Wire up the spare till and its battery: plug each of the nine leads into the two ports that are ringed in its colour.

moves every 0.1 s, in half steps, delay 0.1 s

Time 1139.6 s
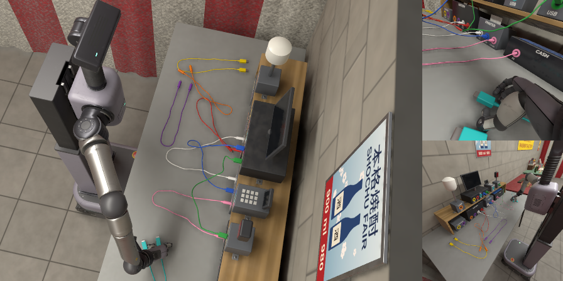C565 R482955341495588548599499512021t515516590i514562591m505537562r491533555e448857353

Rt499510498i501490497
Rt499510498i501491497m500500497r500500497
R503492498t498498501i499505502m500500503r500500502
R505476489t498494502m500499503
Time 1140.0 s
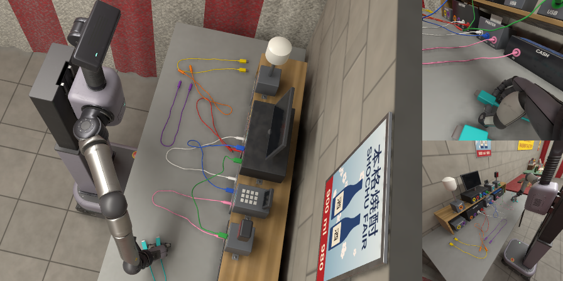C565 R482955340495588548599499512009t515524588i515553589m505537559r491534553e448857353

R505458479t498492503i499508503
R504442472t500496501m500500501
R503438470t500499500i500501500
R504440472
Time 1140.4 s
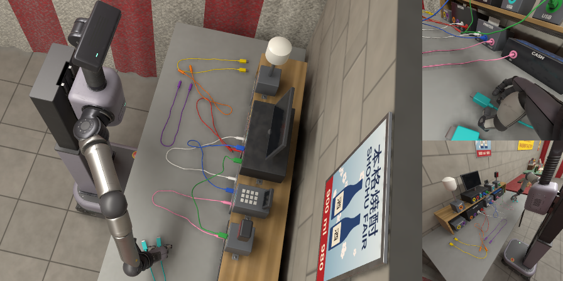C565 R482951338495588548599499512018t513517591i514561592m505536562r491534555e448854353

R502452479t500501500
R501470487
hold
hold
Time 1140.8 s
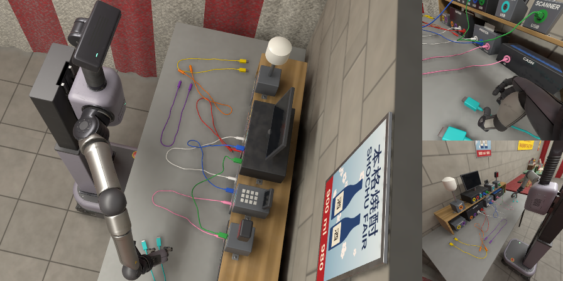C565 R483943334495588548599499512018t514518591i514561591m505536562r491534555e447850353

hold
hold
R496508522e493496498
R493520545500498500500e492492499
R489532573e492488499
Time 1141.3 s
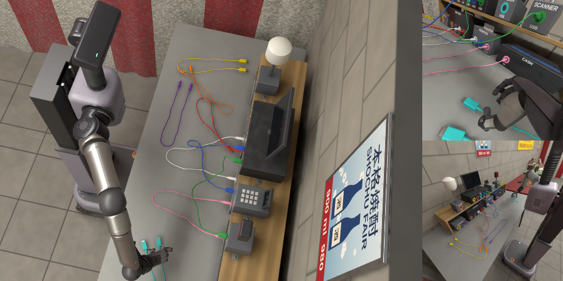C565 R483943335495588548599499512018t514518591i514561591m505536562r491534555e447849353

R486540587e497492500
R487546584e496502498
R489548570e498514497
R492544543501498502500e496526495
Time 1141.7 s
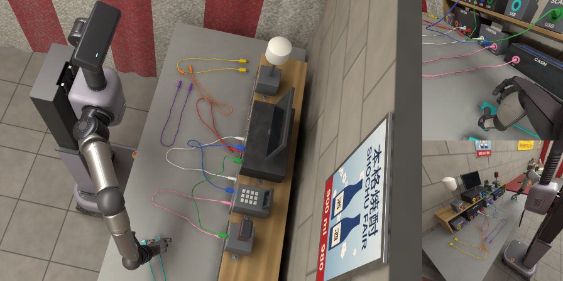C565 R481949345495588548599499512018t514518591i514561591m505536562r491534555e446848353

R496536518e499532496
R499522496
R500514480
R500514470
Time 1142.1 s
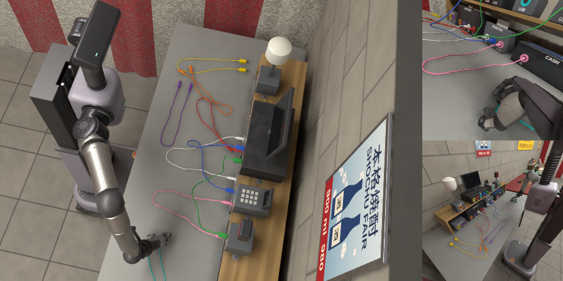C565 R481954350495588548599499513018t514518591i514561591m505536562r491533553e446851352

R501512464
R500512463r500500503
R498512464
R500510466r501500503
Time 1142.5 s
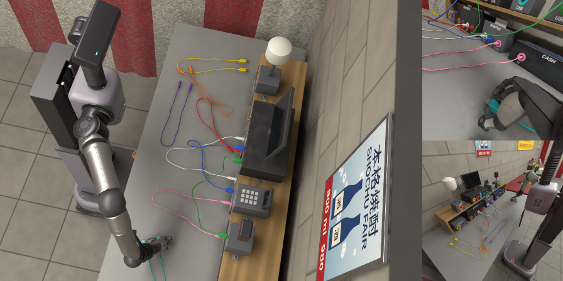C565 R482954346495588547599499514018t514518591i514561591m505536562r491534554e447854352

R499508468t501504500i501496500
R498508477t501505500i501495500r500501500
R499506488r500500499
Ri500495500
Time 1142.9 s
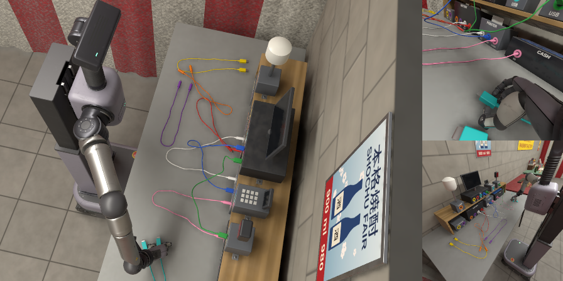C565 R482955340494588548599499513014t516521590i515558591m505536562r492534557e448857352

Ri500496500
Rt498502500i500496501
Rt498503500i500496501
Rt498504500i500496500
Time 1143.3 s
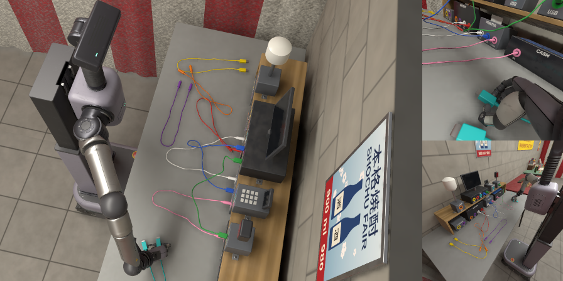C565 R482955340494587548599500513009t516523591i515553591m505536562r492534556e448858353

Rt499502500i501495500
Rt499502499i500497499
Rt500506497i501494497m500500498r500500498
Rt500510496i502491495m500500497
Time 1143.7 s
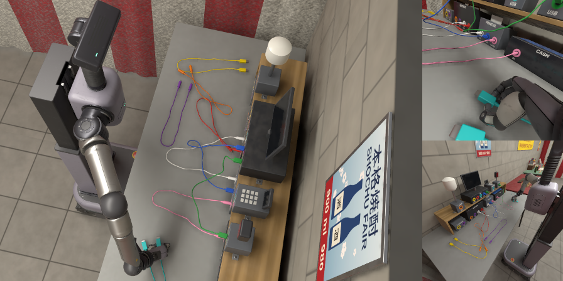C565 R482955340494587548599499513007t515524591i515550592m505536562r492534556e448858353

Ri502490495r500500497
Rt500510496m500500497
Rm500500497r500500498
Rr500500498
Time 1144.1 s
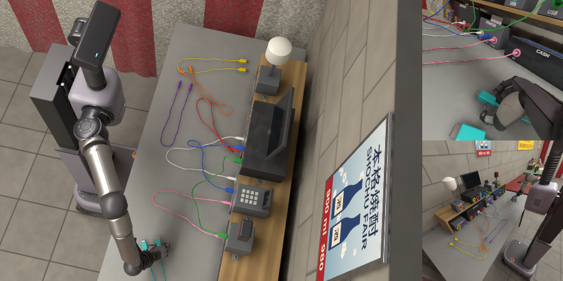C565 R482955340494587548599499513006t515525590i516550592m505536559r492534552e448858353

Rm500500497r500500498
hold
Rm500500497r500500498
R498498501t500513494i502488493
R498480501t502521489i504481487m500501499r500501498
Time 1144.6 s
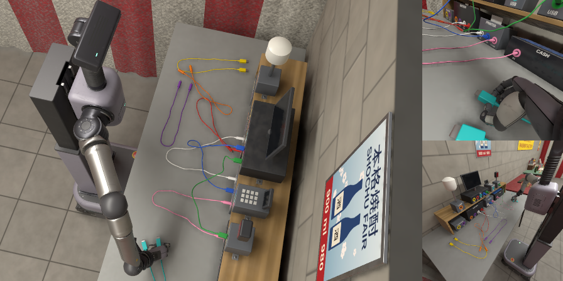C565 R482955340494587548599499513006t515525590i515550592m505537555r492534550e448858353

R498460501499504498500t503526483i506476481m500501499
R501440502498514494500t503525484i506477482
R502434506497532490500t502522487i505480485m500501498r499501498e449424490
R503446510496558481500t501518490i504483489
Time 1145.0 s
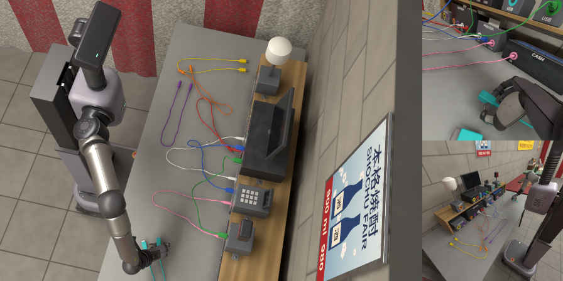C565 R482950340497588548600498509006t516525591i515550592m505538553r492535548e447853352

R505464516496582474500t500514493i503487492
R506480522496592474500r500501499
R510488530499594481500
R512490533501590492500
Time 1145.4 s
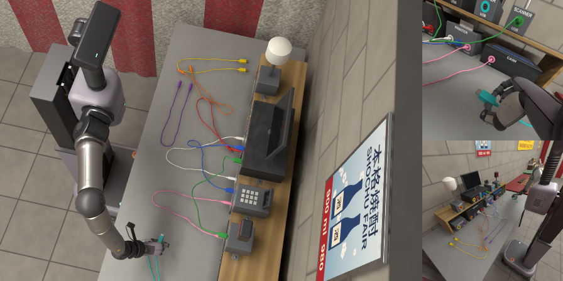C565 R484944341528588539594484469006t516526591i515550592m505538552r491536546e432843350

R515490534505588504500t500515492i503485491m500500501e489474505
R517490530508586511500t501519489i504482488r500500501e548464515
R517492527510592517500t501522487i505480486e585458522
R519492526514598519500t502524484i505478483e597464528
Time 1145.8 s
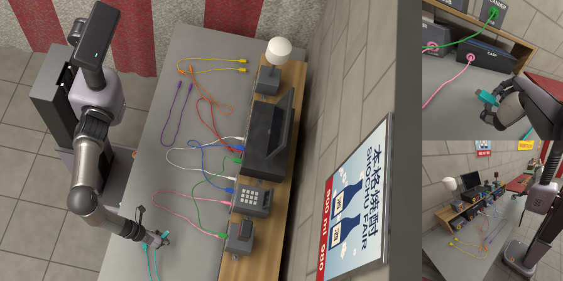C565 R488942345544586525569486429006t516526591i515550592m505538553r491536546e426839350

R518492529516606518500t502527481i506476480e597474531
R518490531516612515500
R524480540514612512500
R531464549510610510500i506475479
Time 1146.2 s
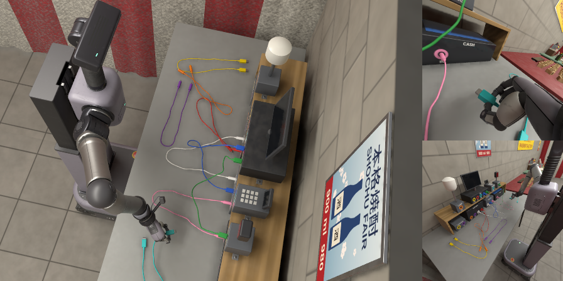C565 R492940348546589507522497402006t516526591i515550592m505538553r491536547e441834355

R540438562506586508500
R550410575504556505500e549448553
R556390580502530503500e521432549
R562376581t501524483i505477482e504428549
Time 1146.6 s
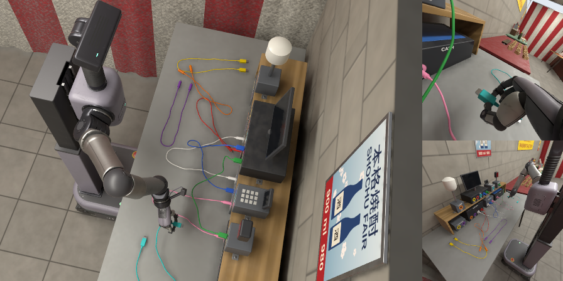C565 R499930356542590490478500402006t516526591i515550592m505538553r491536547e453829362

R563372580t500520486i504480485m500500499r500500499
R566372581t499516490i503483489r500501499
R573380576t499513492i502486491
R584394568i502486492
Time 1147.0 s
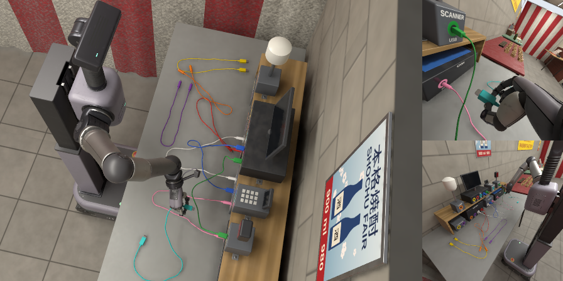C565 R509911368541590489474500403006t515526591i516550592m505538552r491537546e454818370

R593422553
R600452536
R597480521t502515492i501484489m500500501r500499501
R588494512t503517490i502482487
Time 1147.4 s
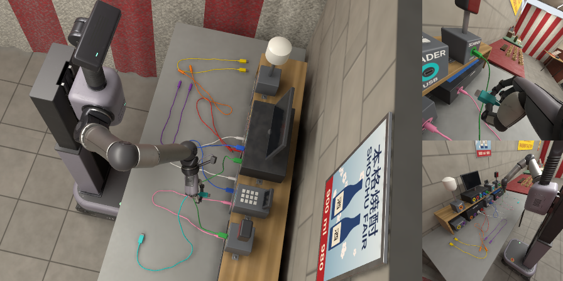C565 R523899375541591489474500403006t514526590i517551593m505538552r491537546e458813378

R565500507t503520489i503480485
Rt504523486i505478482
Rt504524484i506477481
Rt503520488i505480485m500500499r500501499
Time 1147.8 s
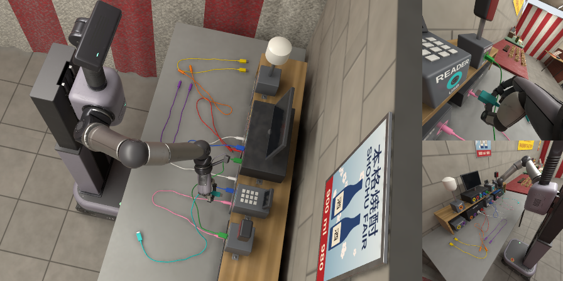C565 R534899376541591489474500403006t515526591i515551592m505538553r491536547e465816381

Rt502516491i504484489
Rt500513493i503487492
Rt500514493
hold
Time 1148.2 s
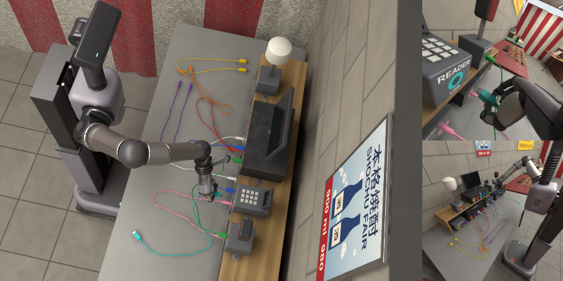C565 R534899376541590489474500403006t516525591i515550592m505538552r491537546e465816381

hold
hold
hold
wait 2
R519498499496494505500
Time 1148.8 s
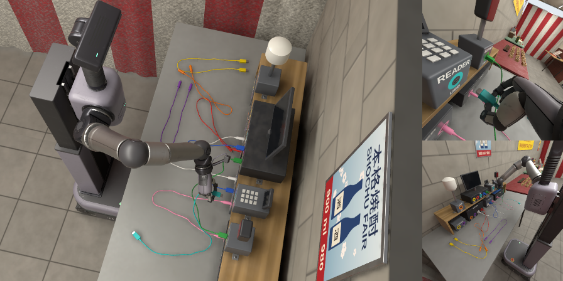C565 R534899376541590489474500403006t516525591i515550592m505538552r491537546e465816381

R538496495491488511500
R552496494489482515500
R554496493489482518500
R539498496492486513500
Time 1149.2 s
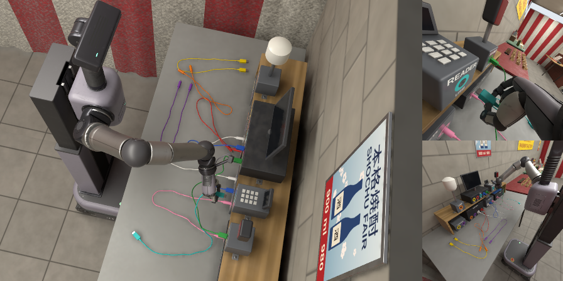C565 R538899375538592489479496402006t516525591i515550592m505538552r491537546e468818383

hold
R507498500
hold
hold
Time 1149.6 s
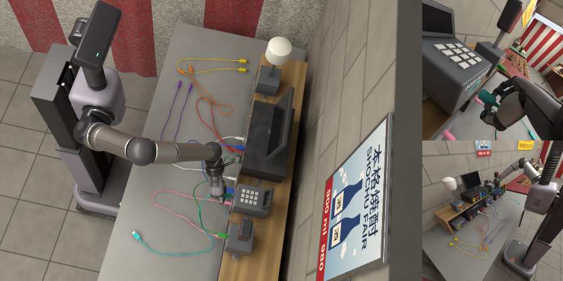C565 R543899374533594488485492401006t516525591i515550592m505538552r491537546e471820385

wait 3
R506498501500500497500
R513498501
R517498503502498496500
R515498504
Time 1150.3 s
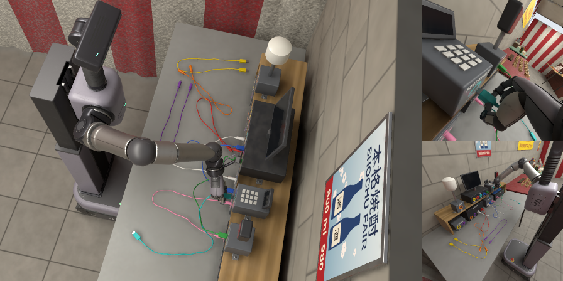C565 R544899374534593488485493401006t516525591i515550592m505538552r491537546e471820385

R510498503
R507496502t500516491i503485490m500500501r500499501
Rt501519490i504482488
Rt502521487i505480485
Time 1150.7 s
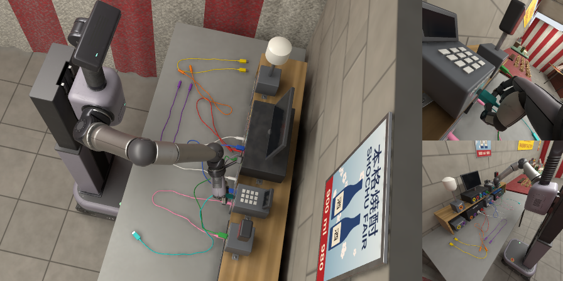C565 R545899374535593489486493401006t515526591i515550592m505538552r491537546e472821385

Rt503524485i505478483
Rt503526483i506476481
Rt504528480i507475478
hold
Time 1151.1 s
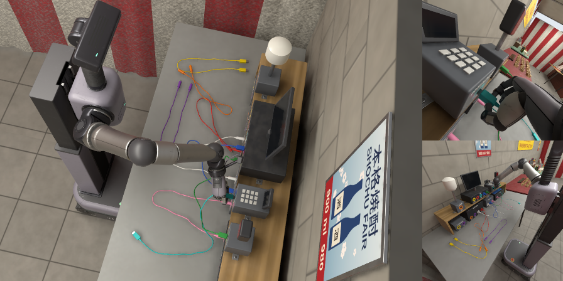C565 R545899374535593489486494401006t515526591i515550592m505538553r491536547e472821385

hold
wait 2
R508498504
R514496505
R520496507
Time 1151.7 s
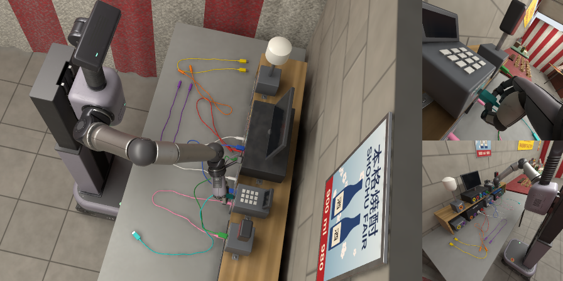C565 R545899374535593489486493401005t515527591i515550592m505538553r491536547e472821385

R525494507
hold
R522496506
hold
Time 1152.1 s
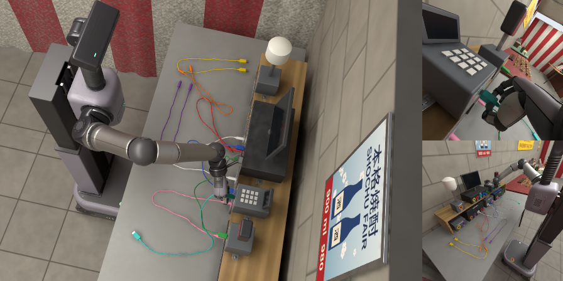C565 R546899374534593489485493401005t513527591i515551592m505538553r491536547e473822386

hold
hold
R516498505
R518498504
R519494506508498497500
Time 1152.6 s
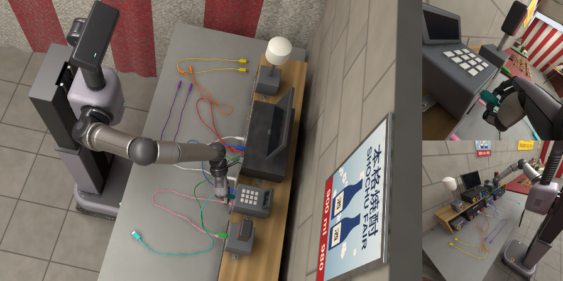C565 R547899374534593489485493401005t512528590i515552592m505538553r491536547e473822386

R519492509515498497500
R520492510515498497500
R519494509
R518496507497498500500
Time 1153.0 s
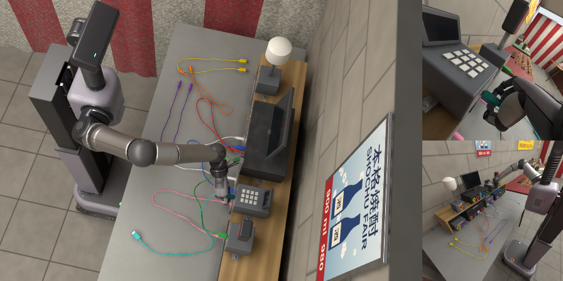C565 R547898374536593493485498401004t511529590i515553593m505538553r491536547e472822385

R514498505484498502500
R514502502478498504500
R513502501475498503500
R512502499481498504500
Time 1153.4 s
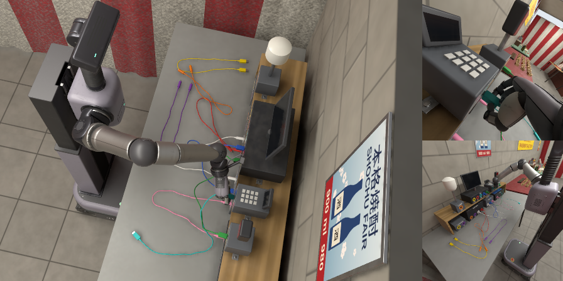C565 R548899374535593488485492401004t511529590i515553593m505538553r491536547e474823387

hold
R508498504503500500500
R508496507513500498500
R508494507515500497500
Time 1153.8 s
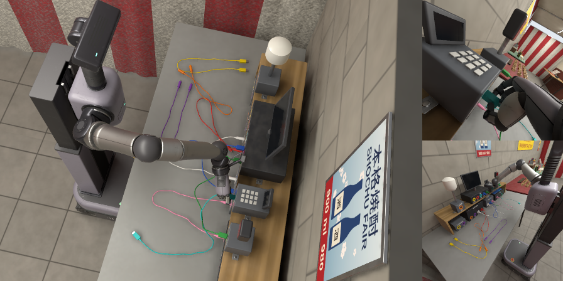C565 R548899374533593483486487402004t512529590i515553593m505538553r491536547e475823388

hold
hold
hold
hold
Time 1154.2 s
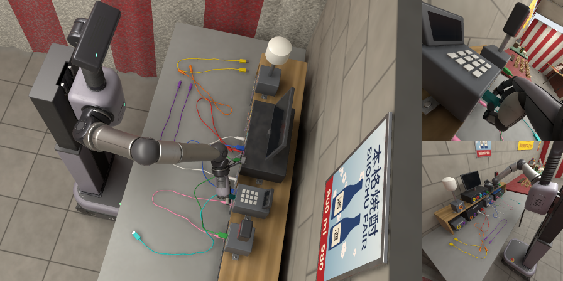C565 R548899374534593488485493401004t512529590i515553593m505538553r491536547e474823387

R501496504
R497498502
R495498504
hold
hold
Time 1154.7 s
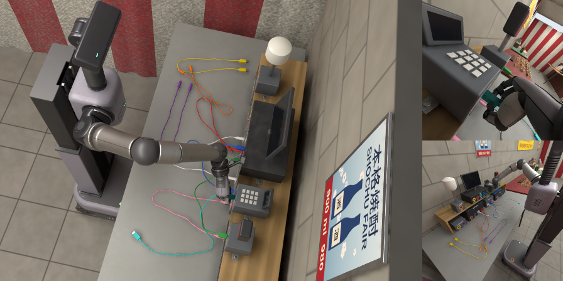C565 R548899374535593488485493401004t512529590i515553593m505538553r491536547e474822386

hold
Rt504520487i505477484
Rt501507496i502491496
Rt500499500i500501500
Rt500498500i499502500
Rt500497500i499503500
Rt500496500i499503499
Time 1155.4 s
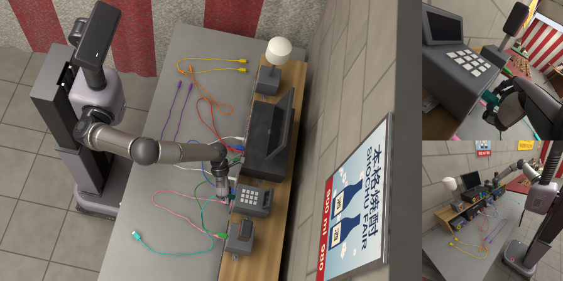C565 R548899374535593488485493401006t513528590i515555593m505538553r491536547e473822386

R498498501t500490502i499508499m500499504r500499504
Rt501492502m500498506r500498505
Rt501495500i500503499m500498506r500498506
Rm500500505r500499504
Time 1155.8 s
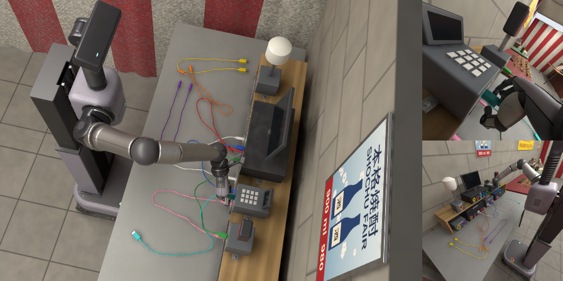C565 R548899374535593488486493401017t513520591i514561592m505537556r491535550e473822386

Rm500500505r500500503
Ri500499500m500500503r500500502e503486520
Rm500501503e505474544
Rm500501503e507466564
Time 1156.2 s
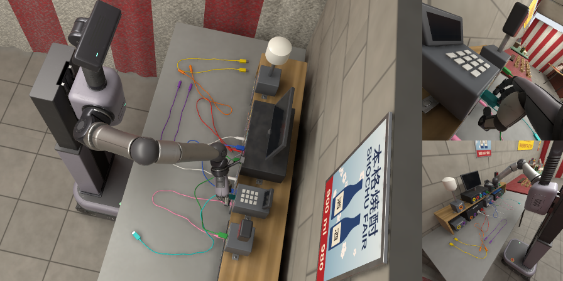C565 R548899374535593488485493401018t513518590i514561591m505536561r491534554e473822387

Re510466575
R498496501e505468571
R485478503e490466544
R466462508m499501502
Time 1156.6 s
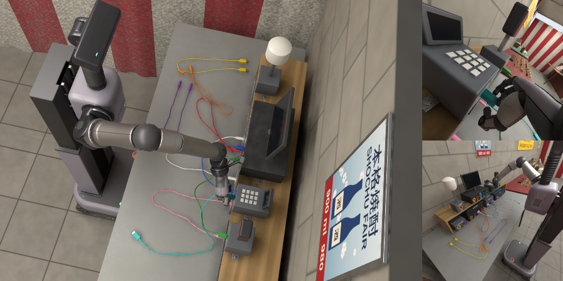C565 R548899374535593488486493401018t513519590i514561592m506537563r491534555e475817397

R431448513m499500500
R397446518m500500499
R370448523500496500500
R357454515499488498500
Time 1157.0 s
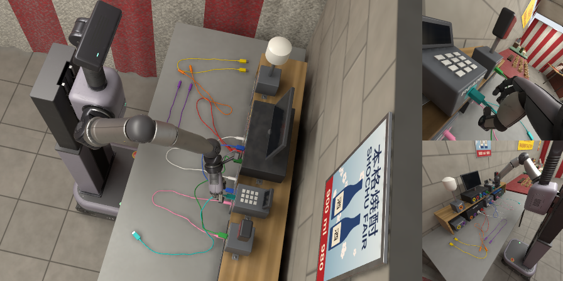C565 R540893376535593488486493401018t513519590i514561592m505537564r491534555e468808399

R350470488496460498500
R355488460495436496500
R383504449496430495500e369460467
R417514451498436497500e426468524
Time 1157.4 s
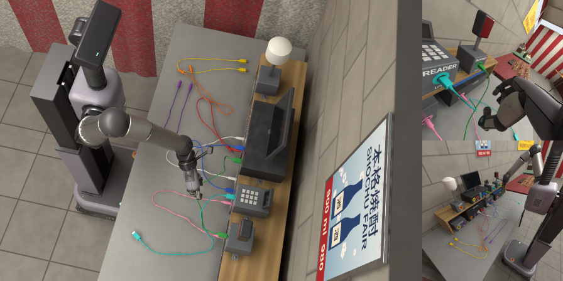C565 R516887373539592493506490401018t513519590i514561592m505537563r491534555e442795394

R446516453498444497500e465478538
R459514453494450499500e484486529
R462512451494452499500e487498499
R461514447494454499500e489504481
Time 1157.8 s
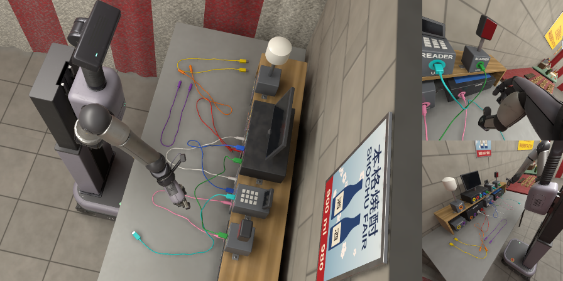C565 R507889367542591503533488406018t513519590i514561592m505537563r491534555e438792398

R454514454495456496500e493504480
R448514466496456495500e493504480
R442512478496456495500e492504479
R439512485496456495500e487508472
